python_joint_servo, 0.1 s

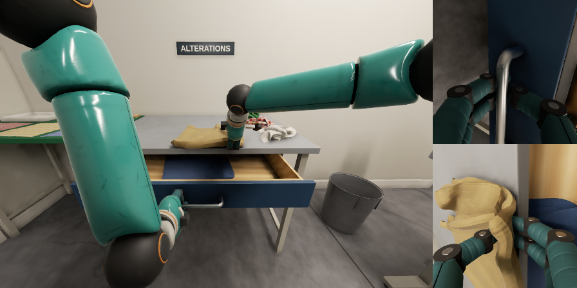R joints 86 29 -70 65 34 -59 -111, 722 -60 788, 67 0 -75, -75 1 -67, 4, tips 0 -11 144, 12 11 145, -12 11 145. L joints 106 13 -147 101 -165 80 166, 514 102 677, 86 1 -51, 51 0 86, 0, tips 0 3 143, 12 -1 145, -12 -2 145. Torso joints 431. Base. Head 0 23. Camera 197 0 1001, 92 0 -39, 0 -100 0
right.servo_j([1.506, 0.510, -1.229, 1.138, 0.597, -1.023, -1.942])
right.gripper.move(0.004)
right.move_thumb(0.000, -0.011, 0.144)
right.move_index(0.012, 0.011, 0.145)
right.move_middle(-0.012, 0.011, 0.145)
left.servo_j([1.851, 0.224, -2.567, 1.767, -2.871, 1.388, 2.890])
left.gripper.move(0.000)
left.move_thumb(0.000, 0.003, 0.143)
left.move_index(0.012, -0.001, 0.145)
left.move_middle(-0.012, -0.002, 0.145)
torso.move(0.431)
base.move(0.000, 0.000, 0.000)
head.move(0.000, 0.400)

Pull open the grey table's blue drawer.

right.servo_j([1.506, 0.513, -1.229, 1.146, 0.594, -1.027, -1.938])
right.gripper.move(0.000)
right.move_thumb(0.000, 0.011, 0.132)
right.move_index(0.012, -0.007, 0.137)
right.move_middle(-0.012, -0.005, 0.138)
left.servo_j([1.834, 0.195, -2.562, 1.868, -2.860, 1.507, 2.922])
left.move_thumb(0.000, -0.019, 0.129)
left.move_index(0.012, 0.016, 0.135)
left.move_middle(-0.012, 0.014, 0.136)
head.move(-0.002, 0.400)
